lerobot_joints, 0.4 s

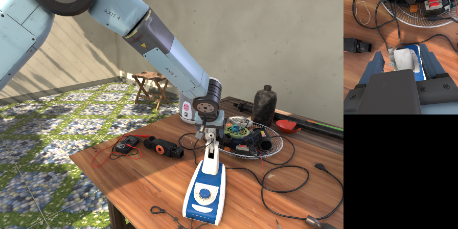R joints 29 40 9 94 45 29 -89, 921 -214 189, 51 24 -82, 47 -88 3, 71. Camera 292 -642 589, 64 65 -40, 72 -70 1
{"j1.pos": 28.6, "j2.pos": 40.4, "j3.pos": 8.6, "j4.pos": 94.5, "j5.pos": 44.9, "j6.pos": 28.7, "j7.pos": -88.9, "grip.pos": 75}

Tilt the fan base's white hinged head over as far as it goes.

{"j1.pos": 28.5, "j2.pos": 40.8, "j3.pos": 8.7, "j4.pos": 94.2, "j5.pos": 45.0, "j6.pos": 28.4, "j7.pos": -89.0, "grip.pos": 63}
